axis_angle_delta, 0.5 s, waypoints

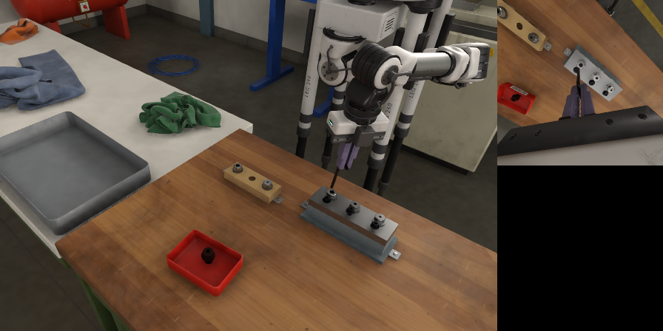R 636 231 195, 0 -7 -100, -78 62 -4, 5. Base. Camera 1250 453 679, -61 -48 -63, -63 77 2

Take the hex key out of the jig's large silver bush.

position: -0.8 3.7 -0.8; rotation: -0.11 0.08 0.99 45.8; gripper: 0.0
base: 0.0 0.0 0.0
